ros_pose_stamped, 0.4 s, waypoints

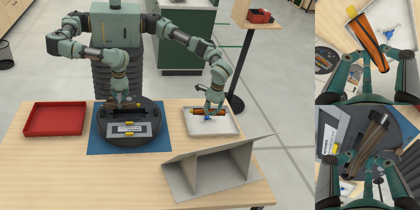R 506 22 950, 0 0 -100, -100 1 0, 21, tips 0 -38 146, 6 7 146, -5 7 146. L 586 462 932, 0 0 -100, -100 7 0, 20, tips 0 40 146, 6 -5 146, -4 -5 147. Base. Camera 1431 58 1720, -75 12 -65, 11 99 6
right_pose: {position: {x: 0.5063, y: 0.0224, z: 0.9498}, orientation: {x: -0.703, y: 0.711, z: -0.002, w: 0.001}}
right_gripper: {position: 0.0206}
right_thumb: {thumb_x: 0.0000, thumb_y: -0.0376, thumb_z: 0.1465}
right_index: {index_x: 0.0059, index_y: 0.0068, index_z: 0.1465}
right_middle: {middle_x: -0.0047, middle_y: 0.0068, middle_z: 0.1463}
left_pose: {position: {x: 0.5855, y: 0.4617, z: 0.9317}, orientation: {x: 0.681, y: -0.732, z: 0.001, w: 0.001}}
left_gripper: {position: 0.0199}
left_thumb: {thumb_x: 0.0000, thumb_y: 0.0401, thumb_z: 0.1464}
left_index: {index_x: 0.0060, index_y: -0.0046, index_z: 0.1460}
left_middle: {middle_x: -0.0044, middle_y: -0.0046, middle_z: 0.1468}
base: {forward: 0.0000, left: 0.0000, turn_left: 0.000}

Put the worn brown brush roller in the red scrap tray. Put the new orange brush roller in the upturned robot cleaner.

right_pose: {position: {x: 0.5029, y: -0.0868, z: 0.9496}, orientation: {x: -0.703, y: 0.711, z: -0.001, w: 0.000}}
right_gripper: {position: 0.0180}
right_thumb: {thumb_x: 0.0000, thumb_y: -0.0180, thumb_z: 0.1403}
right_index: {index_x: -0.0138, index_y: -0.0082, index_z: 0.1304}
right_middle: {middle_x: 0.0149, middle_y: -0.0082, middle_z: 0.1301}
left_pose: {position: {x: 0.5721, y: 0.3985, z: 0.9486}, orientation: {x: 0.483, y: -0.876, z: 0.001, w: 0.001}}
left_gripper: {position: 0.0202}
left_thumb: {thumb_x: 0.0000, thumb_y: 0.0202, thumb_z: 0.1407}
left_index: {index_x: -0.0132, index_y: 0.0075, index_z: 0.1310}
left_middle: {middle_x: 0.0162, middle_y: 0.0094, middle_z: 0.1299}
base: {forward: 0.0001, left: 0.0001, turn_left: 0.000}
